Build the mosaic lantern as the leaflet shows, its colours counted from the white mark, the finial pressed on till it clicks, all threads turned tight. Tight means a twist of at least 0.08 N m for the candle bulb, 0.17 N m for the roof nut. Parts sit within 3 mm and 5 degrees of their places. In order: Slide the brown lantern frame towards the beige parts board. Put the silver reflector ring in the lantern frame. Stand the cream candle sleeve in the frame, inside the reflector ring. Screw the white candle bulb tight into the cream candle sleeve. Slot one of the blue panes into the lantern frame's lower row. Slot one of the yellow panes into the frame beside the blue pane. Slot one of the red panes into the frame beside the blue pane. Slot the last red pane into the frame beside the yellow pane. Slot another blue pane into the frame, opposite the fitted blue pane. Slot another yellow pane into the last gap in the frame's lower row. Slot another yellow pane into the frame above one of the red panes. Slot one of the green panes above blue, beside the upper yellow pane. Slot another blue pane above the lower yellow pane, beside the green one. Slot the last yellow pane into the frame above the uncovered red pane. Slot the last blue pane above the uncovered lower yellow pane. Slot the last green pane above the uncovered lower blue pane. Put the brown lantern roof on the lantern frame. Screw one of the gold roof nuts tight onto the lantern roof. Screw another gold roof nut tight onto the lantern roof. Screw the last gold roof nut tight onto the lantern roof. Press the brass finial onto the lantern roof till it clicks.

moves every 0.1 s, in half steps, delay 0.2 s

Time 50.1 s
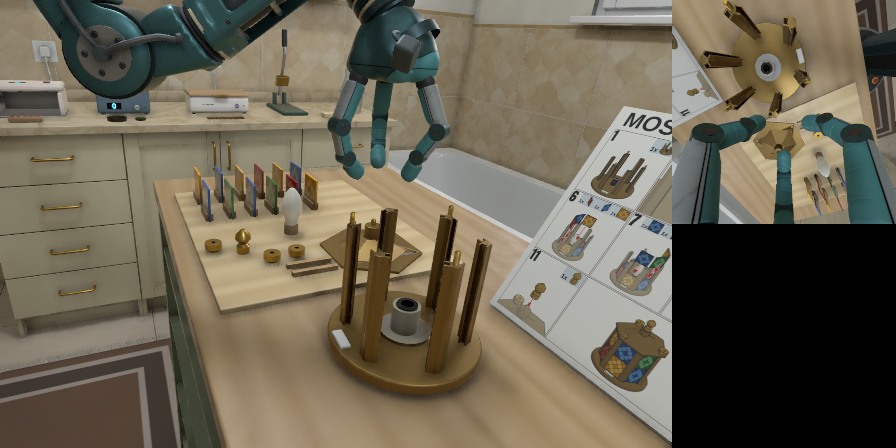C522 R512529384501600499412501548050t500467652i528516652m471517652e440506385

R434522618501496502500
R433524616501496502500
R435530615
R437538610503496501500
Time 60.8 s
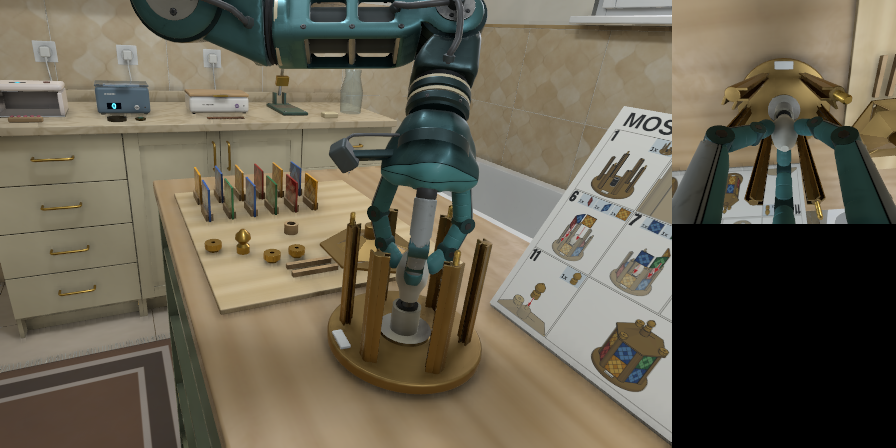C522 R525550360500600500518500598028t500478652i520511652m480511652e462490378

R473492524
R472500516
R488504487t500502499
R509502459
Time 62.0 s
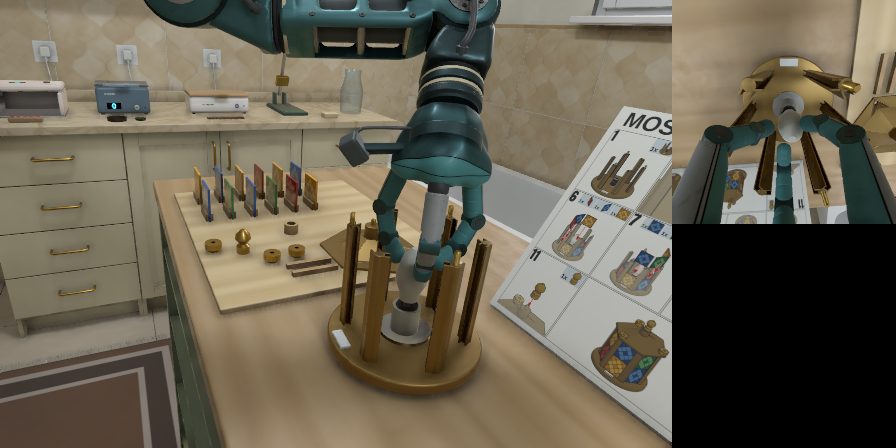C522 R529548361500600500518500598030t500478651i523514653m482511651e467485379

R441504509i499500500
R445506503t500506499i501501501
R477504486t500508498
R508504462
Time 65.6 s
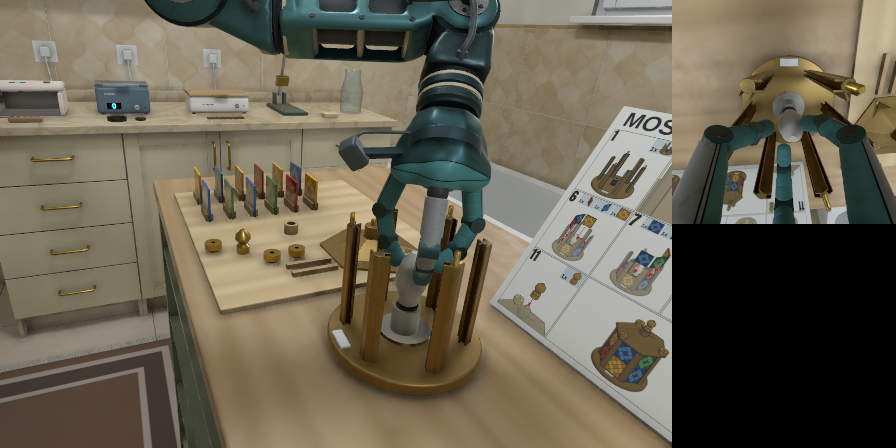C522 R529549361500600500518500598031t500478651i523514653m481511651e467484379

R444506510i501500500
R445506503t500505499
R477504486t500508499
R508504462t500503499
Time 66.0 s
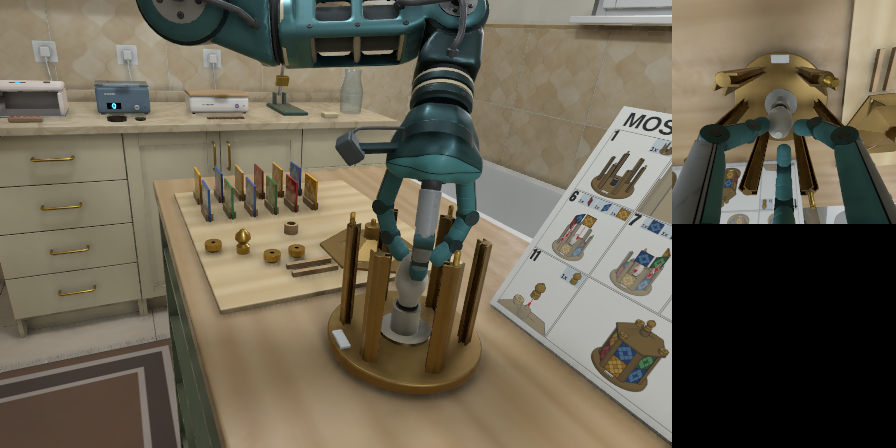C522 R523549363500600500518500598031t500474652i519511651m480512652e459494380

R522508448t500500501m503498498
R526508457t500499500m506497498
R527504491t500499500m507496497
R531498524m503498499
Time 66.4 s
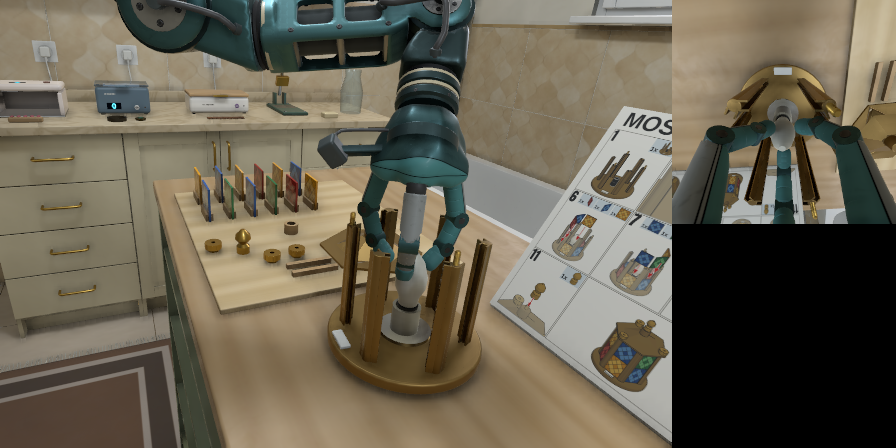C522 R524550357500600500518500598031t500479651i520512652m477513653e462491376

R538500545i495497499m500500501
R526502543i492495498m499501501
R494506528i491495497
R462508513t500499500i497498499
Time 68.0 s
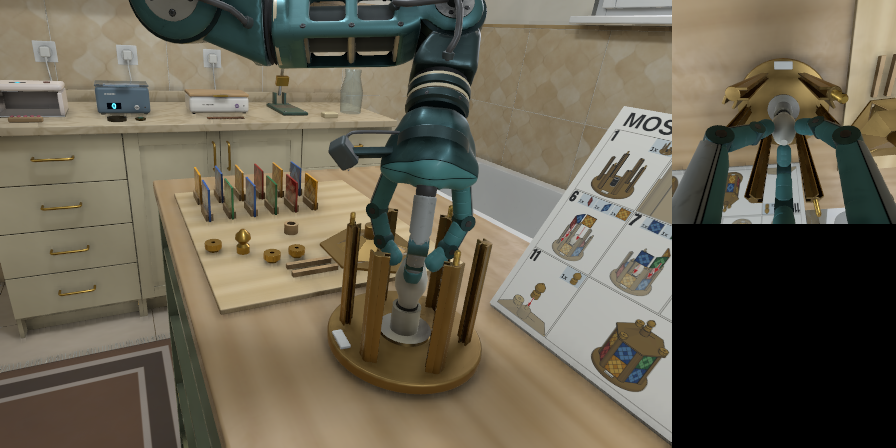C522 R525549360500600500518500598029t500478652i520512652m480512652e462490379

R505506496
Rm499501501
hold
hold
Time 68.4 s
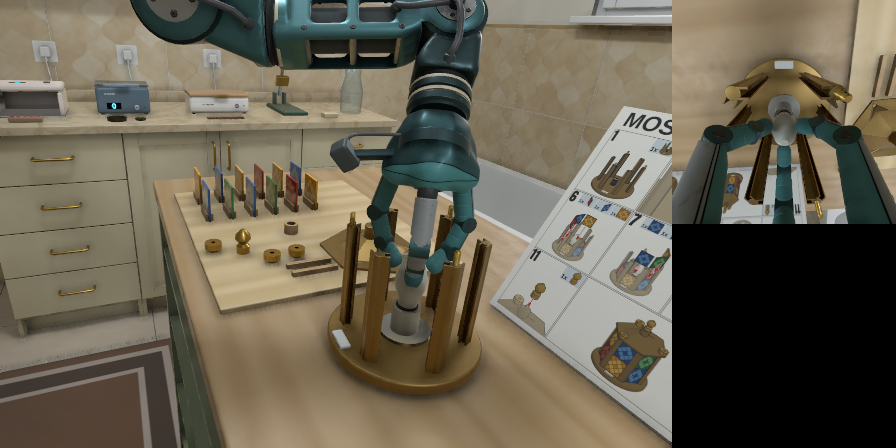C522 R525550360500600500518500598032t500476652i522512653m479512652e463489378

hold
R502508499500474500500t500502500i498499500m502499500
R502512499500452500500t500505500i495497500m505497500
R500512500500462500500t500505500
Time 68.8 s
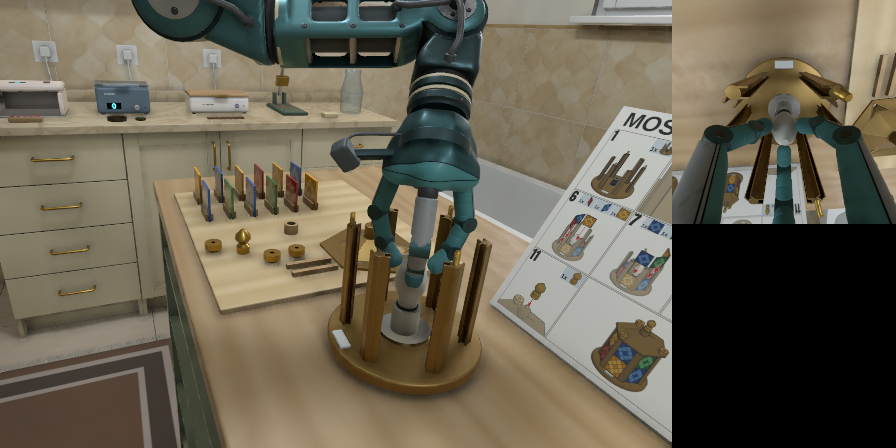C522 R525550360500600500517500599033t500475653i522512653m478513653e462490378

Rt500505500i500500499m505497500
R502504499499500498500t500503499i494497498m504497498
R502506499500508500500t500510495i486492493m513493493
R502506499500526500500t500513493i481489490m517490490
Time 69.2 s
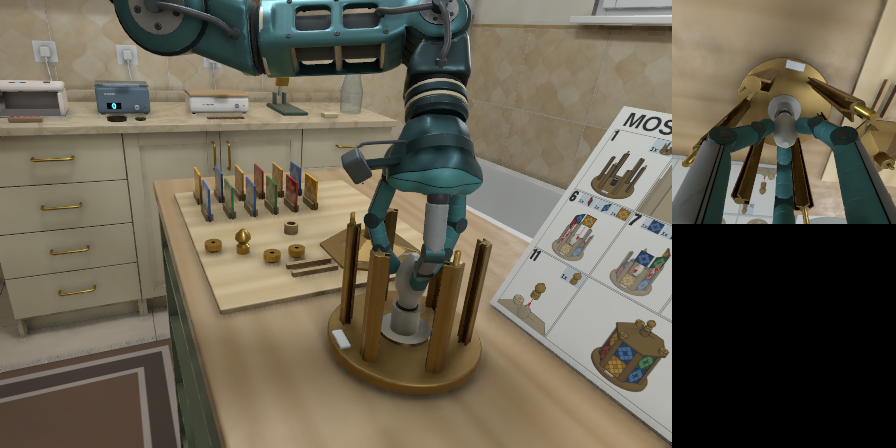C522 R525551360500600500496500600028t500479653i521512653m481511654e459493378

R500504500500548500500t500514493i480488490m518490490
R500504500500560500500t500515493i478487489m519489489
R502504499500558500500t500513494i481489490m517490490
R503502501498538501500i482489491m516491491
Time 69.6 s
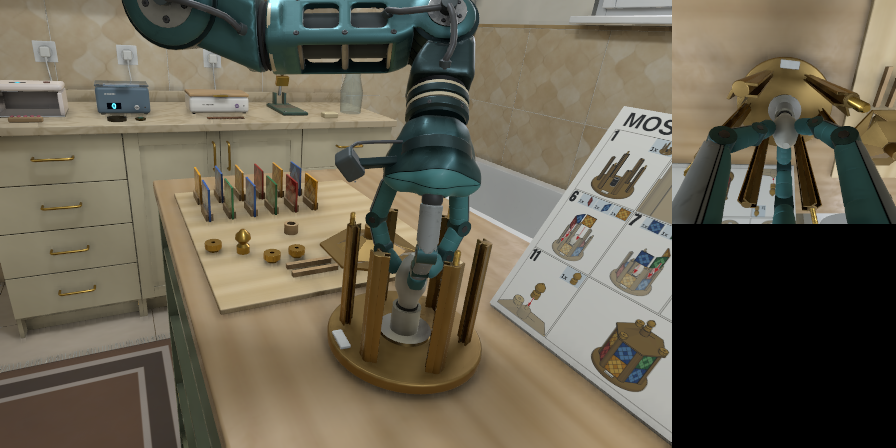C522 R525551360500600500519500598025t500480652i520511652m483510652e464488378

Rt500514494i480488490m518490490
R503502501500504500500t500516493i478487488m520489489
Rt500517492i477486487m521488488
Rt500513494i482489491m516491491
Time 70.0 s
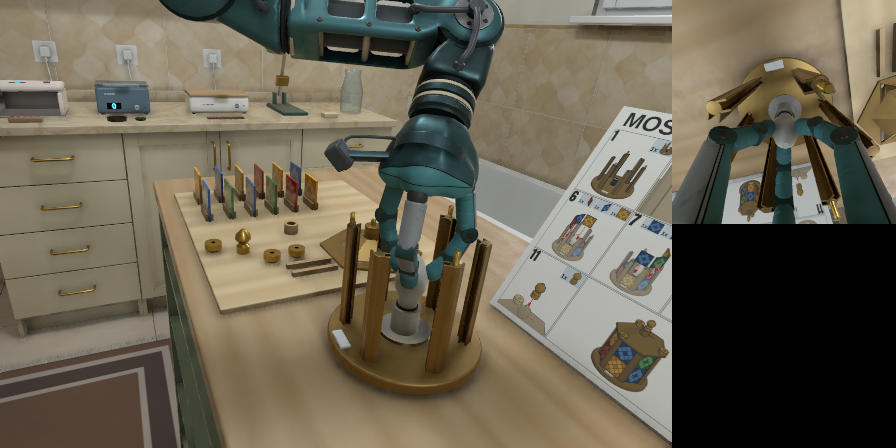C522 R525551360500600499540501592025t500480652i520511653m483510652e467485378

Rt500504498i494496497m506497497
Rt500499500i501500500m499500500
R503500501t500499500i501501500m499501500
Rt500498500i501501500m498501500
Rt500498500i502501500m498501500
R500502500t500497500i503502500m497502500
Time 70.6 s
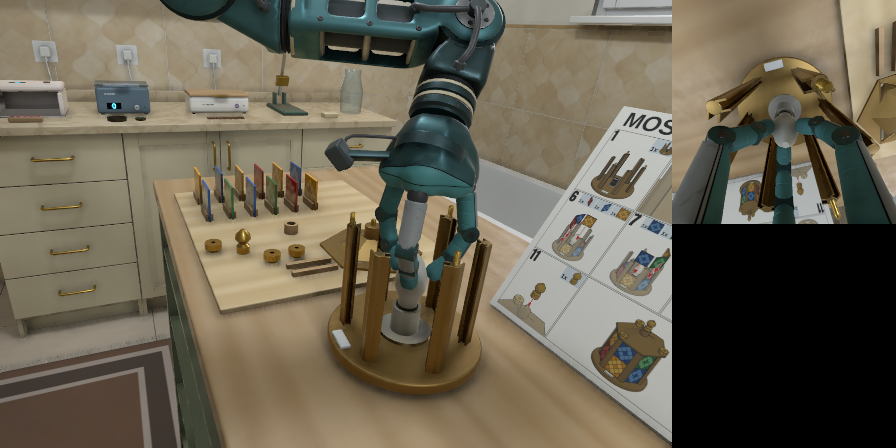C522 R525551360500600500540500592029t500478653i521512653m482511652e467485378

Ri502501500
Rt500498500m497502500
Ri499500500
Rt500499500
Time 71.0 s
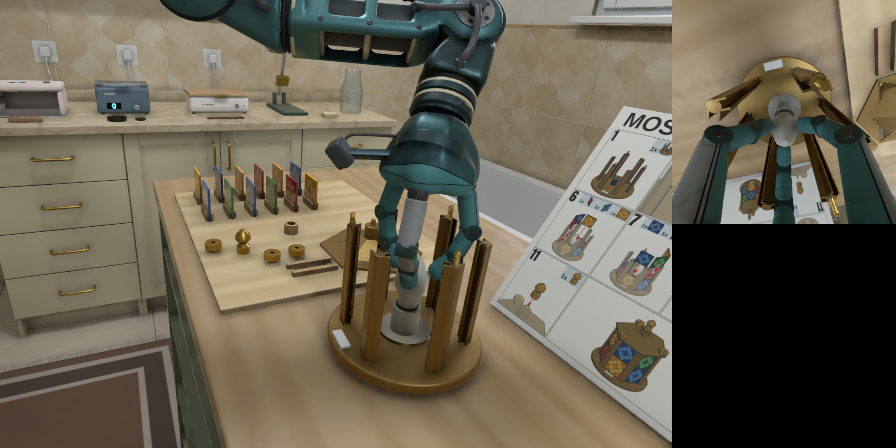C522 R525551360500600500540500592035t500475653i524514653m478513652e467485378

R500502500
R498500501
hold
hold
hold
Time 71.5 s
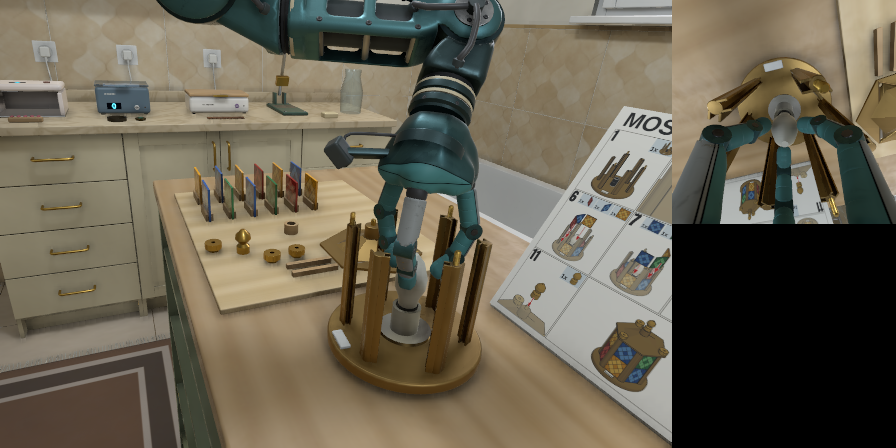C522 R525550360500600500540500592036t500474653i523513653m477513652e467485378

R501504502500474500500
R501504502500448500500
R500504500500436500500
R500502500500440500500
R500502500500460500500
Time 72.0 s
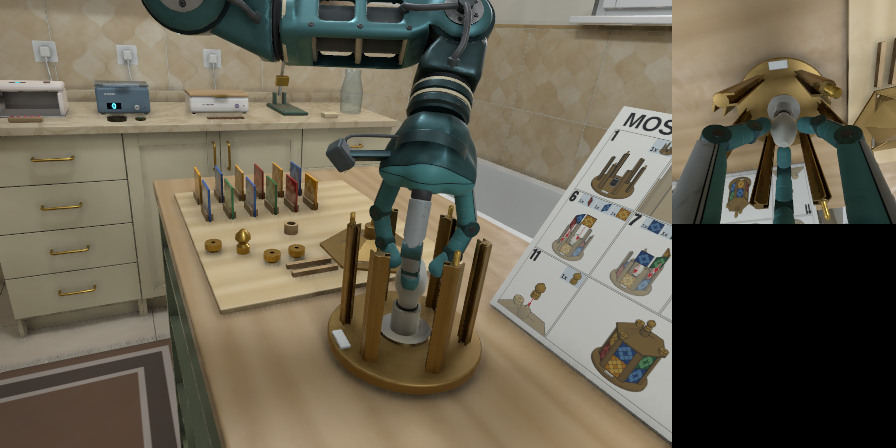C522 R525551360500600500518500598036t500474653i523513653m477513652e461491379

hold
hold
hold
R500504500500502500500t500503500i497498500m502499500
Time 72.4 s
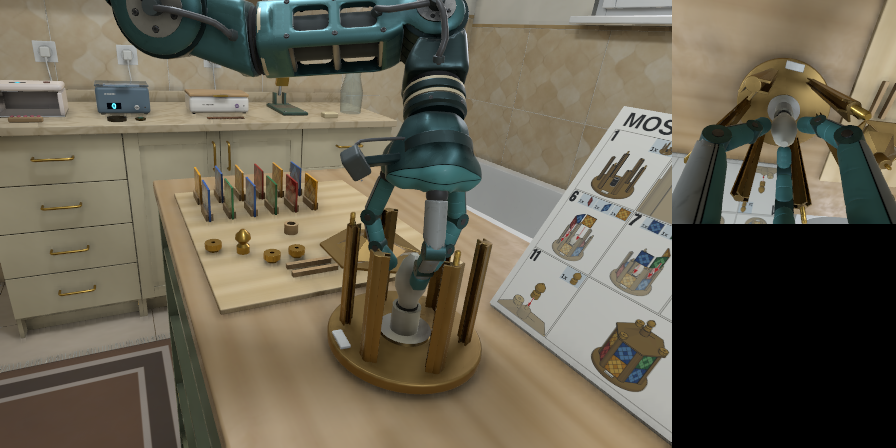C522 R525551360500600500495500600036t500474653i523513653m477513652e458494379

R500506500t500505500i495497500m504497500
R500506500500504500500t500505500
Rt500505500i495497500m504497500
R500504500500504500500t500501500i499500499m505497500
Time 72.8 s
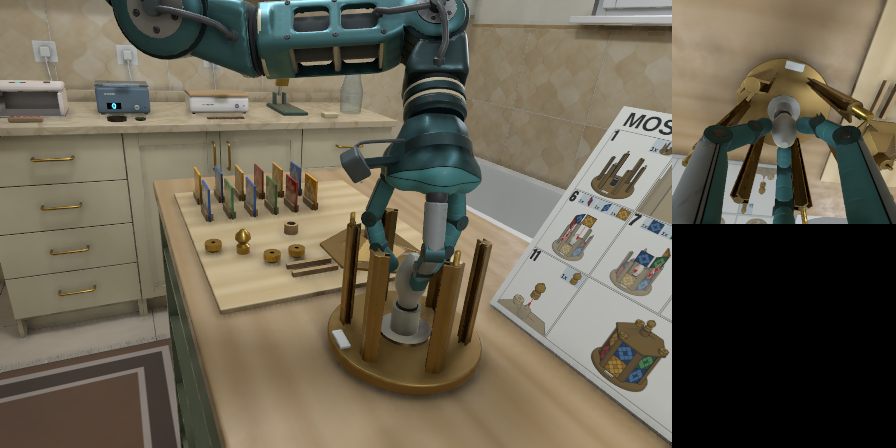C522 R525551360500600500496500600030t500477653i520512653m479512653e459494379

R500504500500506500500t500504498i494497497m505497498
R500504500500526500500t500511495i486492492m512493493
R500504500500546500500t500514494i482490491m515491491
R502502499500558500500t500514494m516491491
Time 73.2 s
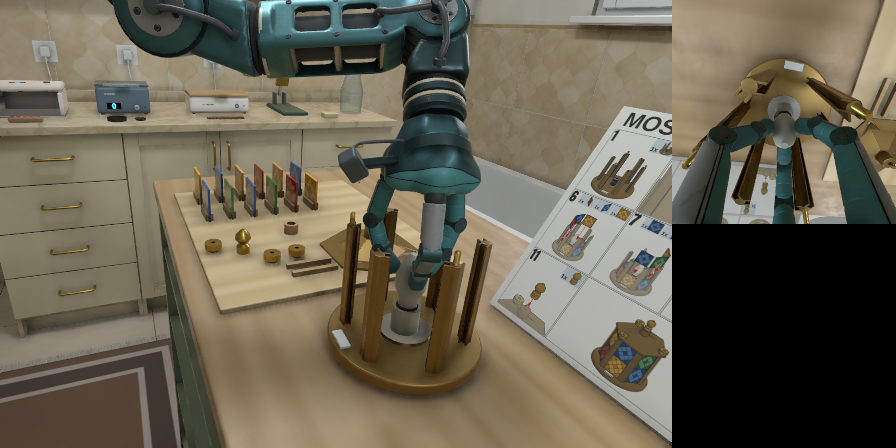C522 R525551360500600500500500600027t500478653i519511653m481511653e460493379

R500502500500556500500t500515493i481489490m517490490
R501504502500538500500t500516492i479488488m519489489
R503504501t500516492i479487488m520488489
R502504499501504502500m520488488
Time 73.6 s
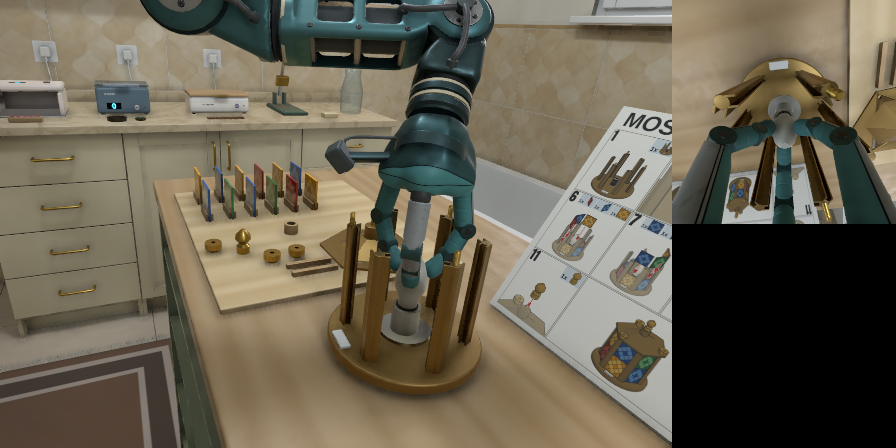C522 R525551360501600500537500593024t500480652i518510652m482510652e466486378

hold
hold
Rt500513494i484491492m515491492
R502502499t500504498i494497498m505497498
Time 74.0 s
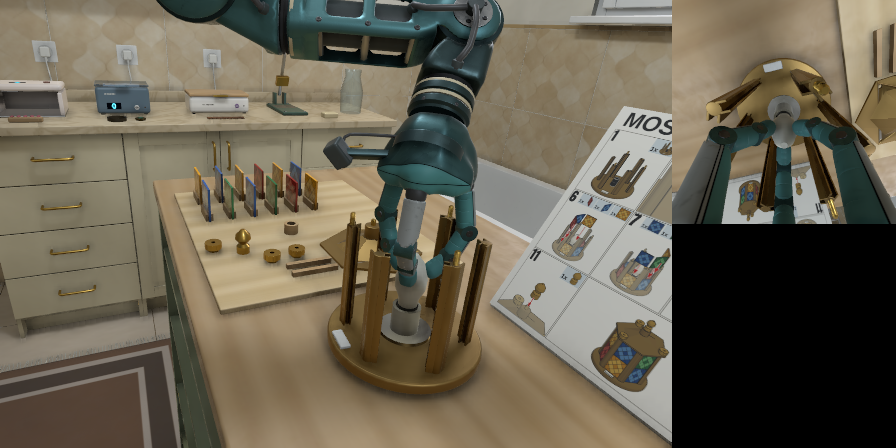C522 R525551360500600500540500592023t500480652i517510652m483510651e467485378

Rt500499500i501500500m499500500
R502500499t500499500
Rt500498500i501501500m499501500
Rt500498500i502501500m498501500
Rt500497500i503502500m497502500
hold
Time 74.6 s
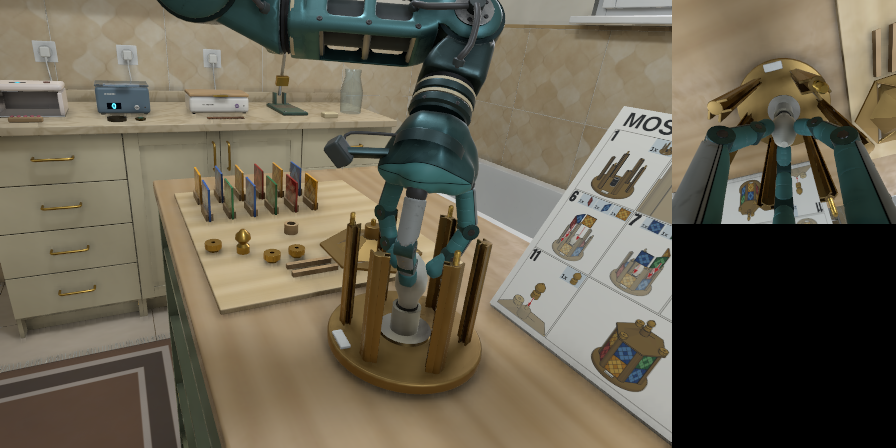C522 R525551360500600500540500592029t500477652i520511652m481511652e467485378

R501500502t500498500
R501482502500494500500
R501458502500486500500t500499500
R500438500500478500500t500499500m499501500
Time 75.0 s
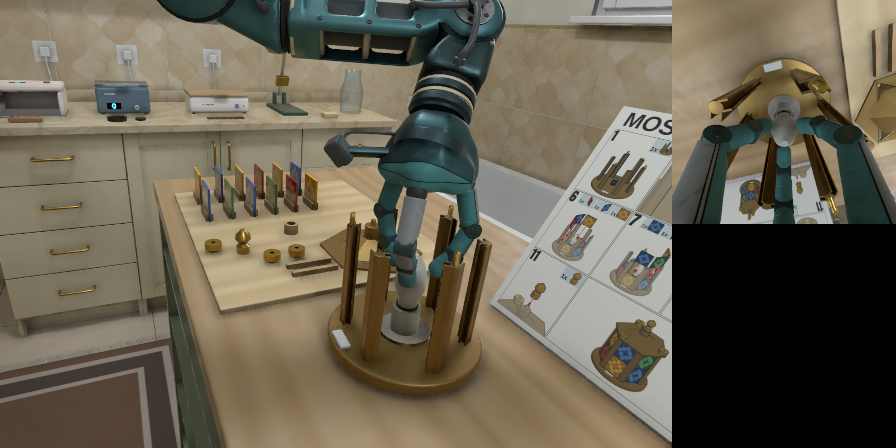C522 R525549360500600500539500592034t500475652i522513652m478513652e466486378

R498428501500474500500
R498430505499468498500
R491442515497462497500
R473464535497452497500
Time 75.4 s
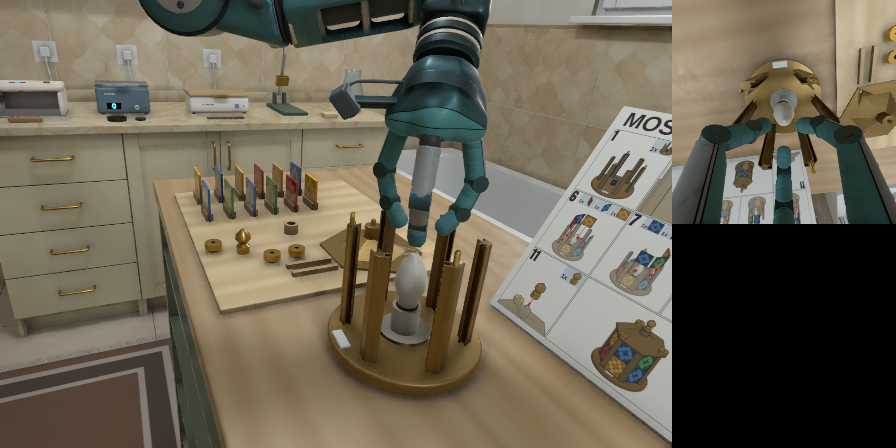C522 R525535360501600500522500598036t500474652i522513652m477513652e463489379

R451488555497444499500
R433502569498438501500
R423508577498438501500
R419512581499436503500
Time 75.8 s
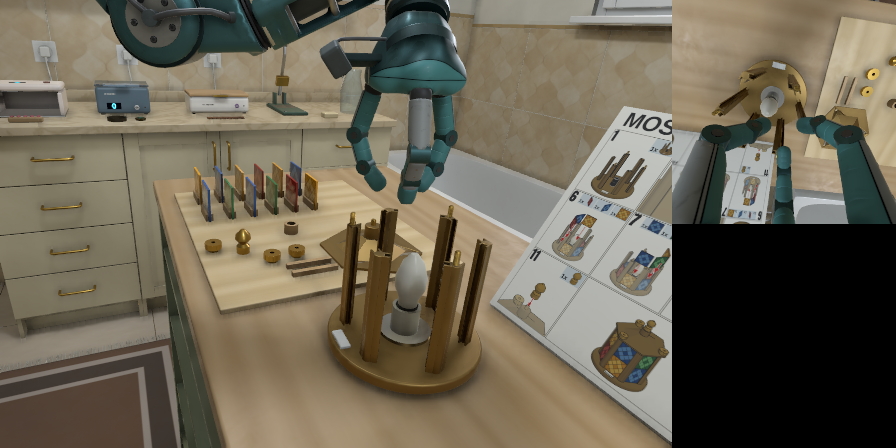C522 R516530370502600499484502599036t500474652i522513652m477513652e451499384

R415514583499434503500
R413514583501434502500
R412514586501432502500
R410514587501432502500
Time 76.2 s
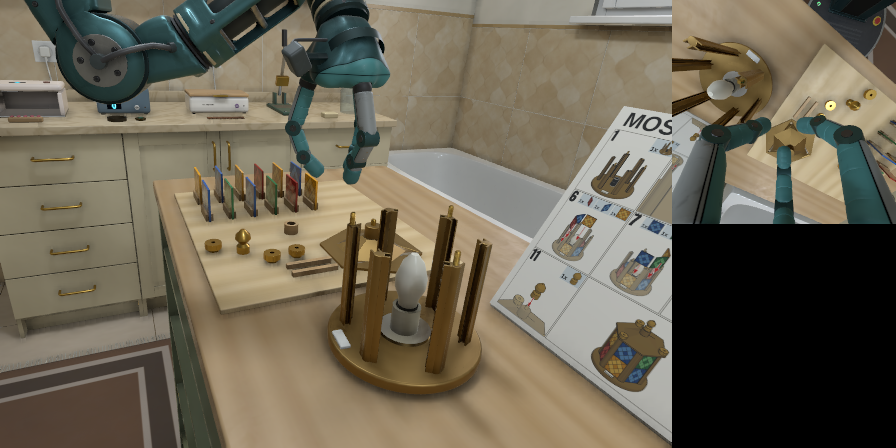C522 R499532387502600498441503581036t500474652i522513652m477513652e432509388

R411514588501432502500
R412516586502434504500
R414516585502434504500
R414516585501434502500
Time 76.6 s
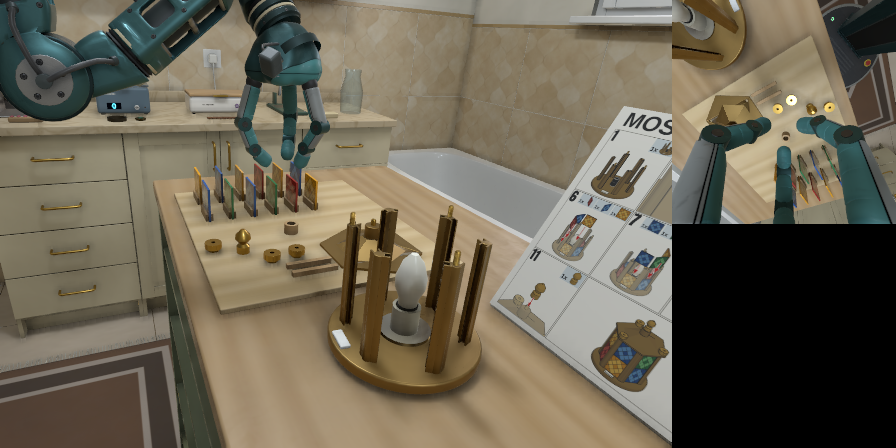C522 R481534405502600499410502544036t500474652i522513652m477513652e415514387

R415516587501434502500
R415518587502436504500
R416520584502436504500
R419530581503438503500
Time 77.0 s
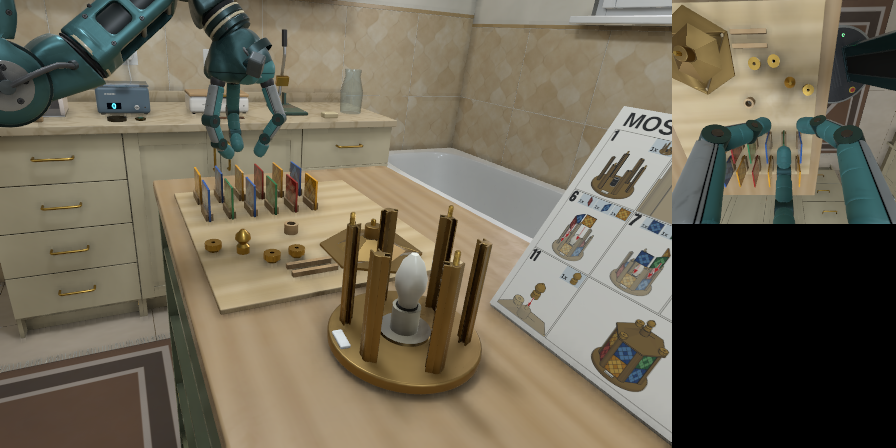C522 R463537423501600498400501498036t500474652i522513652m477513652e405515383

R425542574503442503500
R447556554503460503500
R470564532502478504500
R489554515503492501500
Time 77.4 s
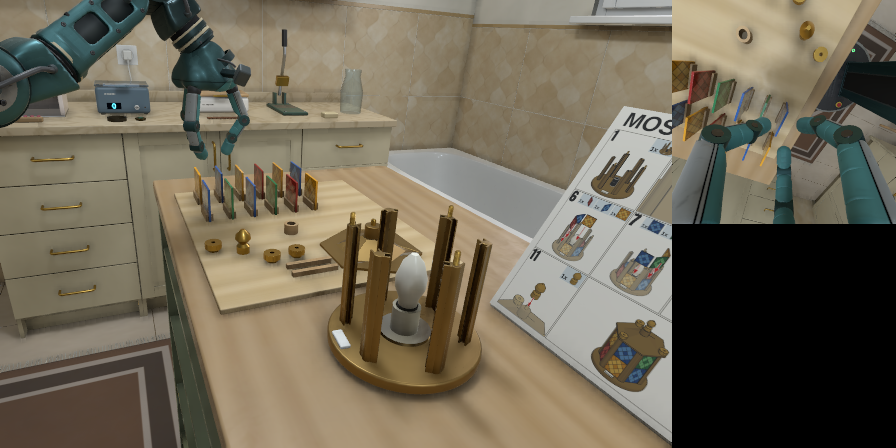C522 R448544437501600499409501460036t500474652i522513652m477513652e401515379

R498536505503498501500
R500518500
hold
R500504500
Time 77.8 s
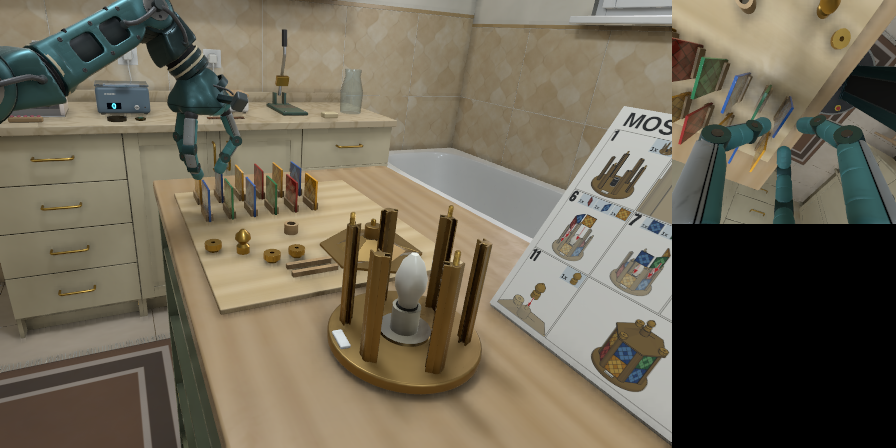C522 R446552439500600500410500456036t500474652i522513652m477513652e400515376

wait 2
Rt500505500i496498500m503498500
R500508500
R499524503t500505500i496498500m503498500
R499540503498502501500t500504500i496498500m504498500
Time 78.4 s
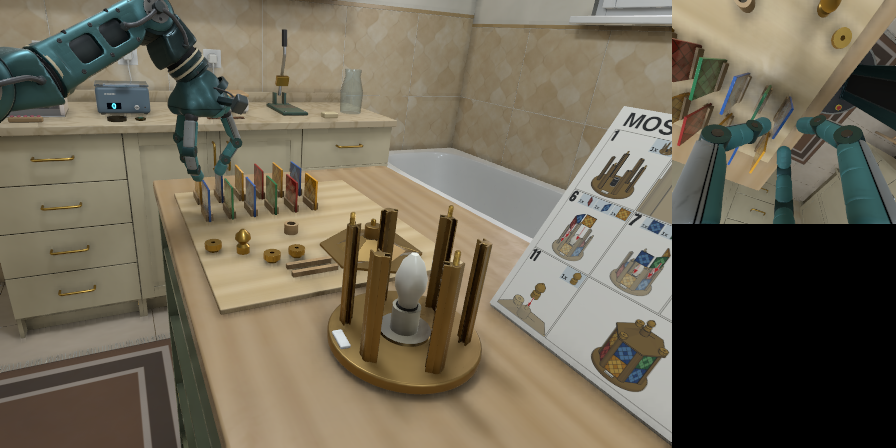C522 R446552439500600500410500456033t500476652i521512653m478513652e399515376

R499542503
R500532500t500501500m501500500
R500518500t500505498i493496497m506497498
Rt500501500i499500500m501499500
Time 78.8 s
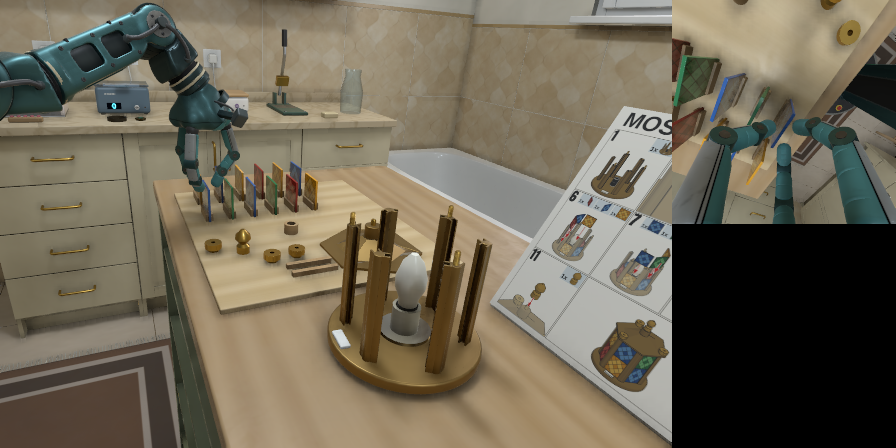C522 R446559439500600499410499457023t500481652i517510653m482510652e399515375

Rt500503499i497498498m503498499
Rt500498501i503502501m499501501
hold
hold
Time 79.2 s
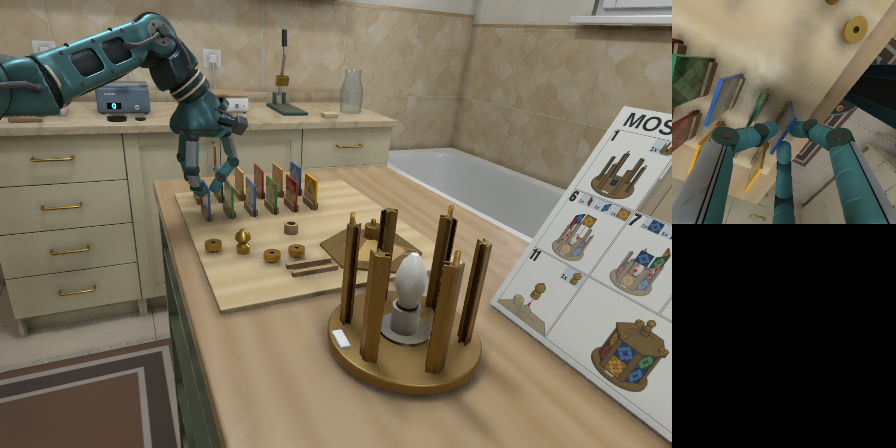C522 R446560439500600499410499457017t500483652i514508651m484509651e399515375

Rt500504501i497498501m503498501
hold
Rt500505500m504498500
Rt500506500i495497500m505497500
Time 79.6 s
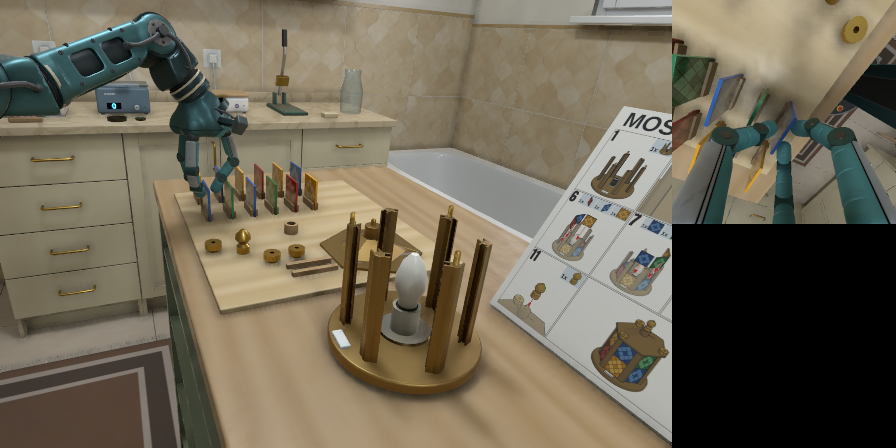C522 R446560439500600499410500457018t500484653i515509653m485509653e399515375

Rt500506500i495497500m505497500
Rt500506500i495497500m505497500
Rt500500499i500500499m506497499
Rm507496499
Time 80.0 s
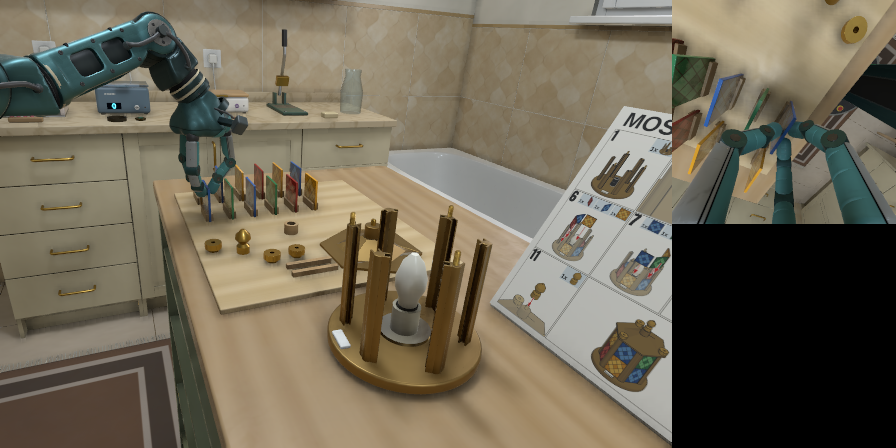C522 R446560439500600500410500457008t500489654i511506653m489506653e399515375

Rt500506497i495497497m505497497
Rt500513495i488493495m508495495
Rt500518492i483490491m513492490
Rt500518491i484490490m516490489
